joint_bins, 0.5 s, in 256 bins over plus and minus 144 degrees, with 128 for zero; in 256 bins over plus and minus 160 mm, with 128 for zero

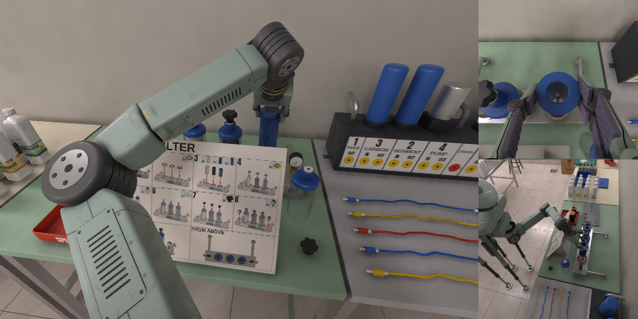R joints -44 102 63 104 104 88 -52, 816 -96 269, 64 -10 -76, -15 -99 0, 54. Torso joints 600. Base. Camera 243 -1 543, 79 -1 -61, -1 -100 0

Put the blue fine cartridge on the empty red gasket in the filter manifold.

128 127 129 129 128 128 128 103 128 128 128 128
